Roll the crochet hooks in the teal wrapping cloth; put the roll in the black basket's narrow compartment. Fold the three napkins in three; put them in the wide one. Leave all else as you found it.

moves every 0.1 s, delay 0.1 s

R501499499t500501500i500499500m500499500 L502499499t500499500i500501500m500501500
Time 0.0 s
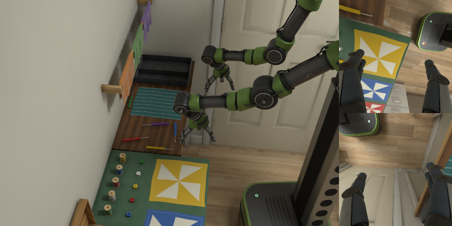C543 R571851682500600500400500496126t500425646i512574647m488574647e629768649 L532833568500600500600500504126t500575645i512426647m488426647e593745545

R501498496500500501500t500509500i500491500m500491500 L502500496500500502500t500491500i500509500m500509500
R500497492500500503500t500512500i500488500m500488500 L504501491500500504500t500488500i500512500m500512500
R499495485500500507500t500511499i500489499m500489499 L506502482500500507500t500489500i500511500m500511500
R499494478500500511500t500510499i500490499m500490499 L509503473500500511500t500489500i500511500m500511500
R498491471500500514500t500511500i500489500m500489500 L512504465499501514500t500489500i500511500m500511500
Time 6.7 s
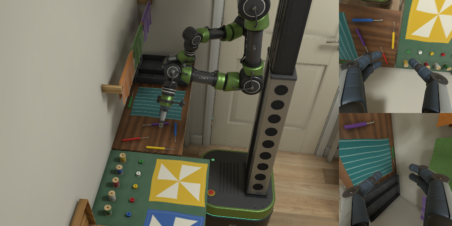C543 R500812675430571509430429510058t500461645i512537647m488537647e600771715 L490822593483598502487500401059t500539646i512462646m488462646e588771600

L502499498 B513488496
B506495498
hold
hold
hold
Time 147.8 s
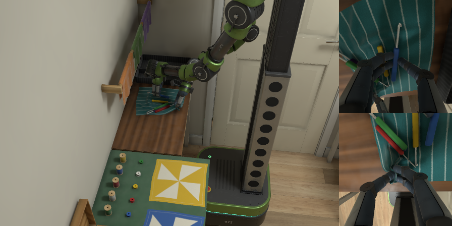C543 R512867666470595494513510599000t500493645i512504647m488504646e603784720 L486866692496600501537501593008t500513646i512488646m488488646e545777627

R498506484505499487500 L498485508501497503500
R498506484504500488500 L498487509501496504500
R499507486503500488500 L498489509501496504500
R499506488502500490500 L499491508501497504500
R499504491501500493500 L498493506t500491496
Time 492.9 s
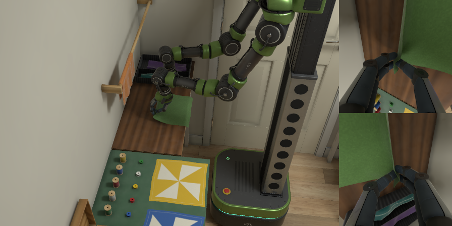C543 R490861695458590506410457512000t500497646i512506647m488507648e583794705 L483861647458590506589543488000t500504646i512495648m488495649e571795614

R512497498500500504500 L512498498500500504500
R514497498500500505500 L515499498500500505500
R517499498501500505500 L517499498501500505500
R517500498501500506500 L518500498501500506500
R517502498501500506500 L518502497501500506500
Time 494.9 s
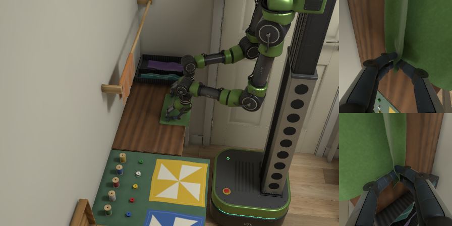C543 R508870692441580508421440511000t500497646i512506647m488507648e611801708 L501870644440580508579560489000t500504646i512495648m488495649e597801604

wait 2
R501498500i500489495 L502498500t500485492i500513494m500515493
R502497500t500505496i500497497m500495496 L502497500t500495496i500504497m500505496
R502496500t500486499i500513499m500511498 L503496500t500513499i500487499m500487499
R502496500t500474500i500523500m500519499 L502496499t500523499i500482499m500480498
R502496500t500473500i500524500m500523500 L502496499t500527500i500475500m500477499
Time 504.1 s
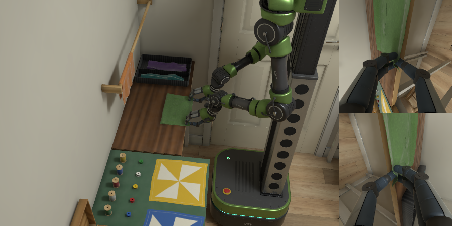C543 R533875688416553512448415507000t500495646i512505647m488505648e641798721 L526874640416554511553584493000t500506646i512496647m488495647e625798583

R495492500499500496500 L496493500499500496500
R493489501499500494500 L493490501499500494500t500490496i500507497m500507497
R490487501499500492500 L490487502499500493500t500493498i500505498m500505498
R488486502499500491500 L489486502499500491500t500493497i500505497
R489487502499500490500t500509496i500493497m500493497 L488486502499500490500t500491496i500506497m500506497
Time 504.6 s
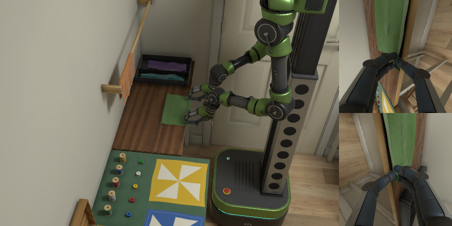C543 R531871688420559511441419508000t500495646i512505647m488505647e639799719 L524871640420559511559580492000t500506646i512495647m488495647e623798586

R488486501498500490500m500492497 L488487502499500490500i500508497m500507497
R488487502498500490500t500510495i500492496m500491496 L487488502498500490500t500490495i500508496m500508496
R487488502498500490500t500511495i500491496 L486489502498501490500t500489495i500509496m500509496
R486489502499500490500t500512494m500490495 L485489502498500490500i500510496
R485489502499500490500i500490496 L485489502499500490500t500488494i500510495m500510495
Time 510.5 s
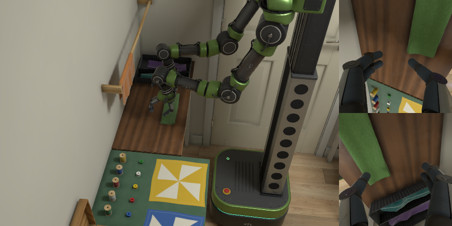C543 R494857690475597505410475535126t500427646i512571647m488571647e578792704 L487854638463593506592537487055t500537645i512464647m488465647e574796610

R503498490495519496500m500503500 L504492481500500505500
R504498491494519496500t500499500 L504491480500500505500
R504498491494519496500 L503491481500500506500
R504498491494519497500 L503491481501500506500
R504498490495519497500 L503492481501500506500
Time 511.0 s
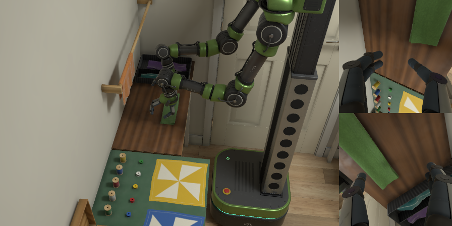C543 R496856686481598503422483560126t500425646i512574647m488574647e578792705 L488851630456590506589544488055t500537645i512464647m488465647e580798607

R504499490495520497500 L504491481501500506500
R504500490496520497500 L504491481500499506500
R504501490496520497500 L504491481500499506500
R505502489497519497500 L504491482501500506500
R506504489497519497500 L504491483501500507500
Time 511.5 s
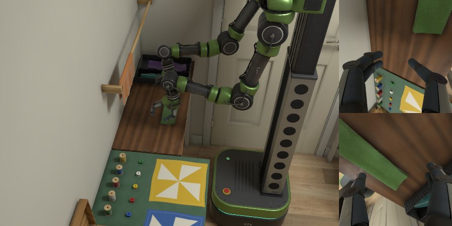C543 R497857682486599503441490580126t500425646i512574647m488574647e580793705 L489848623449586507585551489055t500537645i512464647m488465647e587800604

R506504489497520497500 L503491484501500508500
R506504489498520497500 L504491484501500508500
R505504489498520497500 L504490485501500508500
R506505489498520497500 L504490485501500509500
R506505489498520497500 L504490486501500509500
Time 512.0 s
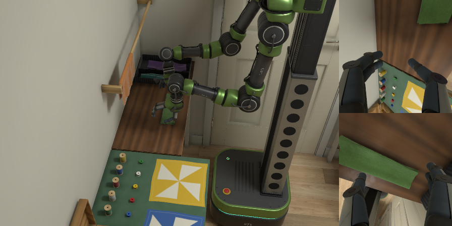C543 R499859677492600503466494594126t500425646i512574647m488574647e583794704 L490844616440579509579561489055t500537645i512464647m488465647e594801602

R506505490498520497500 L505490487501500509500
R505504490497519497500 L504489487501499510500
R505505489497519497500 L504489487501499510500
R506505489498519497500 L504489487501500510500
R506506490498519497500 L505490487501500510500
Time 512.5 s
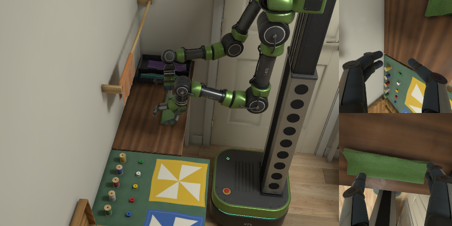C543 R501861673497600501493498600126t500425646i512574647m488574647e586795704 L491840611430571510570571491055t500537645i512464647m488465647e603802601

R505510490498517498500 L505490487501500510500
R505515491498514499500 L504490487501500510500
R505520493499510499500 L504490488501500509500
R504522494499507499500 L503491490501500508500
R503520496 L503493492501500506500
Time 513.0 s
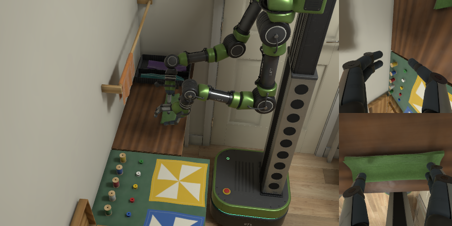C543 R503867669500600500512500599126t500425646i512574647m488574647e588796703 L492836605421561511560579492055t500537645i512464647m488465647e611801600

R502516497500502500500 L502495495500500505500
R502510499 L502497497
hold
hold
L501499500
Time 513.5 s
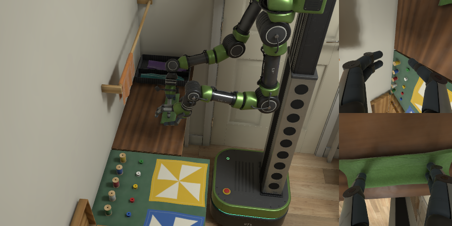C543 R503872668500600500514500599126t500425646i512574647m488574647e588796703 L492834604419557511557582492055t500537645i512464647m488465647e613801601

L501499500
hold
hold
hold
L502499501
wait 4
R501500500
R501501500
hold
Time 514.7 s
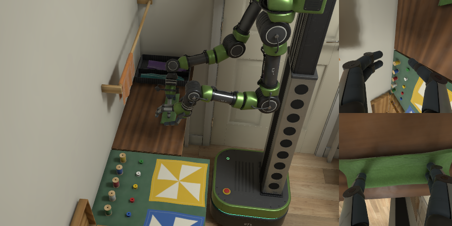C543 R503872668500600500514500599126t500425646i512574647m488574647e588796703 L493834604419557511557582492055t500537645i512464647m488465647e613801601

R501502500
hold
R501502500
hold
R501502500
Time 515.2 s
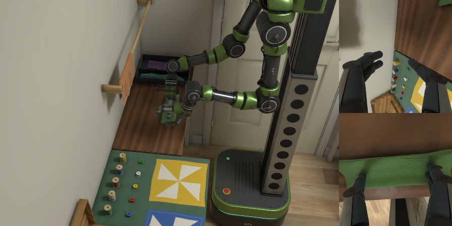C543 R503873668500600500514500599126t500425646i512574647m488574647e587796703 L493834604419557511557582492055t500537645i512464647m488465647e613801601

R501502501500497500500
R501501501500494500500
R501501502500490500500
R501501502500486500500t500501500
R501501503500482500500
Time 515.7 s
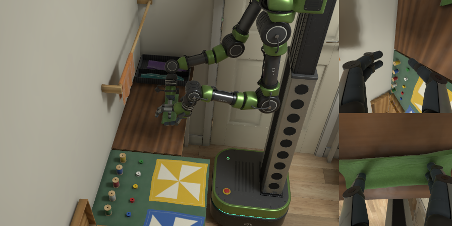C543 R503873669500600500505500600126t500424645i512575646m488574646e585795703 L493834604419557511557582492055t500537645i512464647m488465647e613801601

R501501503500479500500
R502501503500478500500i500499500
R502501503499477500500
R502501503499477500500t500501500
R502500503500477500500i500499501
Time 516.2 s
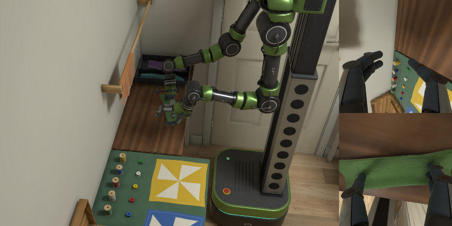C543 R503873670500600500475500597126t500425645i512574646m488575646e580792702 L493834604419557511557582492055t500537645i512464647m488465647e613801601

R502501503500477500500t500501500m500499501
R502501503500477500500i500498501
R501500503500477500500m500498501
R502501503500476500500t500501501
R502501503500476499500
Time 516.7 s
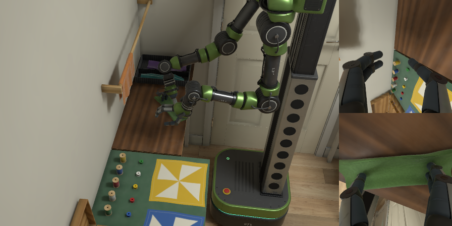C543 R503873671499600500446499584126t500425645i512574647m488574647e575790701 L493834604419557511557582492055t500537645i512464647m488465647e613801601

R502501503500476499500
R502501503500477499500
R502501503500477500500
R502501503500477500500
R502500503500477500500m500499500
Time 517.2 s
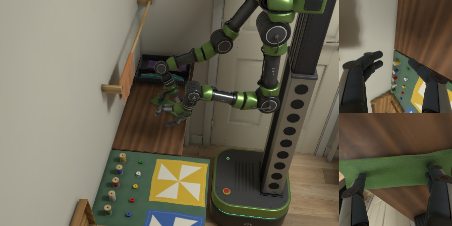C543 R503873672499600500422500562126t500425645i512574647m488574647e569786699 L493834604419557511557582492055t500537645i512464647m488465647e613801601

R502500503500477500500
R502501503500476500500
R502501503500476500500
R502500503500477500500
R502500503500479500500
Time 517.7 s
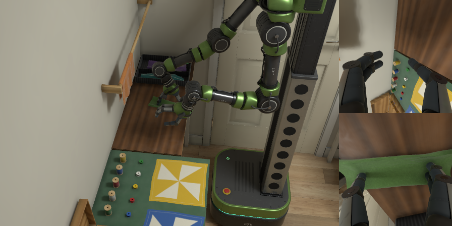C543 R504873673499600499406500534126t500425645i512573647m488573647e565783697 L493834604419557511557582492055t500537645i512464647m488465647e613801601

R502500502501481500500i500499500
R502501502501485500500i500500501
R502501502501489500500i500501500
R502500502500493500500
Ri500499500
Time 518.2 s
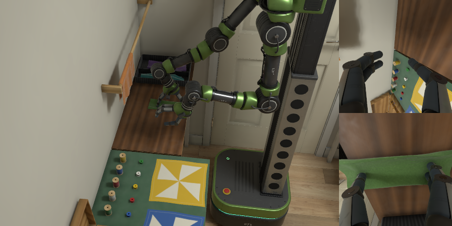C543 R504873673500600500401500515126t500425646i512575647m488573647e563781695 L493834604419557511557582492055t500537645i512464647m488465647e613801601

hold
Ri500499500
Rm500500499
hold
Rm500501500
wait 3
R501496500500500501500t500509500i500491500m500491500
R502492500500500502500t500512500i500488500m500488500
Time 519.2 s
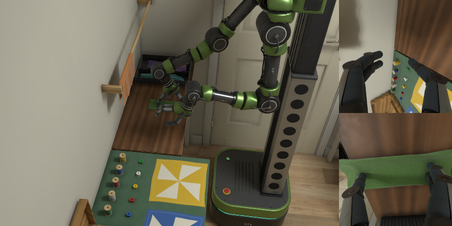C543 R504873673500600500401500514126t500426646i512574647m488574647e563781695 L493834604419557511557582492055t500537645i512464647m488465647e613801601

R504486500501500504500t500511500i500489500m500489500
R506481500501500506500t500510499i500489499m500489499
R509480499502500508500t500510500i500489500m500489500
R513482499502500511500t500511500i500488500m500488500
R516485498502500513500t500511500i500488500m500488500
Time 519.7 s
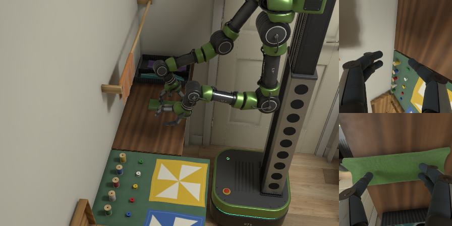C543 R505867673493600501401492514093t500444646i512554647m488554647e575789697 L493834604419557511557582492055t500537645i512464647m488465647e613801601

R519488498502500514500t500511500i500488500m500488500
R520490498502500515500t500511500i500488500m500488500
R521492498502500516500t500511500i500488500m500488500
R521492498502500516500t500512500i500489500m500489500
R521492498502500516500t500505500i500495500m500495500
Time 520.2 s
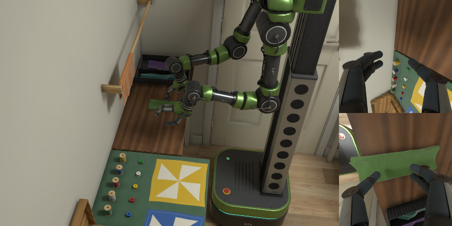C543 R512863672472596504405472513058t500461646i512536647m488536647e594798701 L493834604419557511557582492055t500537645i512464647m488465647e613801601

R521493498502500516500t500505500i500496500m500496500
R522495498502500516500t500505499i500496500m500496500
R522498498502500517500t500503500i500498500m500498500
R523502498502500517500t500505499i500496499m500496499
R524506498502500517500t500499500i500501500m500500499
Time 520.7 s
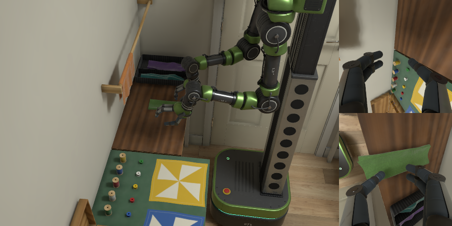C543 R520861671451587507414451512044t500469646i512530647m488530647e612801706 L493834604419557511557582492055t500537645i512464647m488465647e613801601

R524510497502500516500t500499500i500501500m500501500
R525512497502500516500
R525512497501499516500
R525513498501499516500
R524513498501499516500
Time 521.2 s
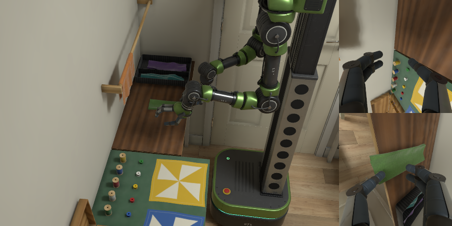C543 R529865670433573510427432510045t500469645i512530646m488531646e627801714 L493834604419557511557582492055t500537645i512464647m488465647e613801601

R522516498502500516500 L501499500
R519518498502500515500
R512522498501500512500
R506525499501499510500
R496524501501499507500
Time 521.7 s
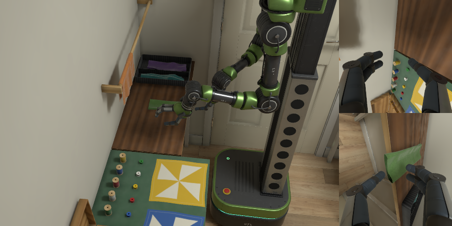C543 R536872669419558512442419508045t500469645i512530646m488531646e631800721 L493834604419557511557582492055t500537645i512464647m488465647e613801601

R489520502500499505500
R482513503500500503500
R480507503
R481501502
R486499502
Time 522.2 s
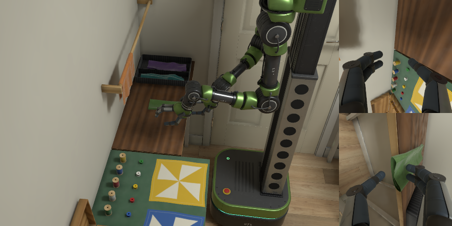C543 R530878670416553512447415507045t500469645i512530646m488531646e628801717 L493834604419557511557582492055t500537645i512464647m488465647e613801601

R491496502
R496494501
R499492500
R501491500
R502490500
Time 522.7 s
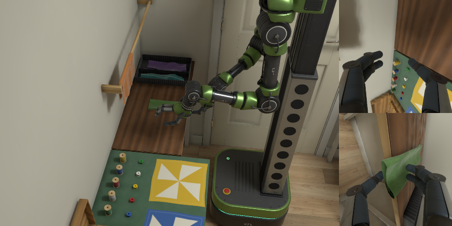C543 R527876670416553512447415507045t500469645i512530646m488531646e627801716 L493834604419557511557582492055t500537645i512464647m488465647e613801601

R503489500
R503489500
R502490500
hold
hold
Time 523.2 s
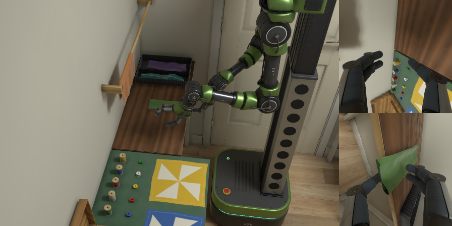C543 R528872670416553512447415507045t500469645i512530646m488531646e629801717 L493834604419557511557582492055t500537645i512464647m488465647e613801601

hold
R501499500
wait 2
R502500500t500505500i500495500m500495500
R502501500
R503502500t500505500i500495500m500495500
R503502500t500505500i500495500m500495500
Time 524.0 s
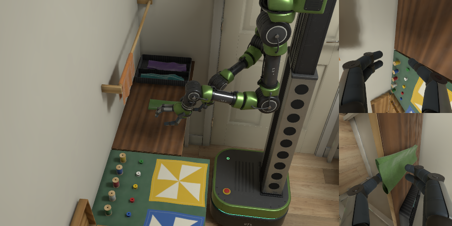C543 R528872670416553512447415507037t500473645i512527646m488527646e629801717 L493834604419557511557582492055t500537645i512464647m488465647e613801601

R503502500t500505500i500495500m500495500
R503501500t500505500i500495500m500495500
R503501499t500505500i500495500m500495500
R503501499t500505500i500495500m500495500
R503502500t500505500i500495500m500495500
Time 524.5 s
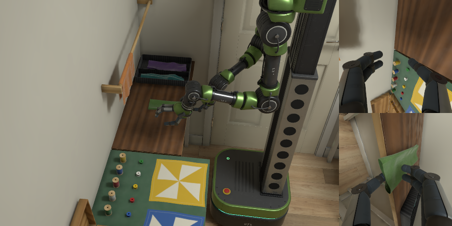C543 R529873670416553512447415507022t500480645i512520646m488520646e629801717 L493834604419557511557582492055t500537645i512464647m488465647e613801601

R503502500t500505500i500495500m500495500
R504502500t500505500i500495500m500495500
Rt500505500i500495500m500495500
R503501500t500505500i500495500m500495500
R503501500t500505500i500495500m500495500
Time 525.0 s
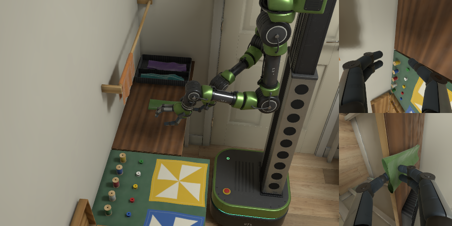C543 R530874670416553512447415507008t500487645i512512647m488513646e629801718 L493834604419557511557582492055t500537645i512464647m488465647e613801601

R503502500t500505500i500495500m500495500
R503502500t500505500i500495500m500495500
Rt500505500i500495500m500495500
Rt500506500i500495500m500494500
Rt500506499i500494499m500493499
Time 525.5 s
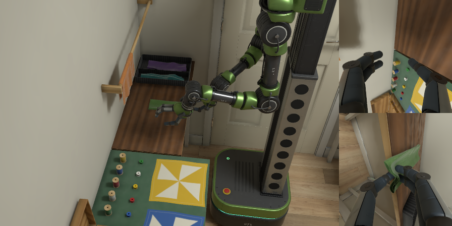C543 R531875670416553512447415507000t500493646i512507647m488508648e629801718 L493834604419557511557582492055t500537645i512464647m488465647e613801601

Rt500503499i500495499m500495499
Rt500509496i500492497m500492497
Rt500514493i500489495m500488495
Rt500518491i500486493m500486493
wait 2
Ri500487494
hold
R500497500
R499493500
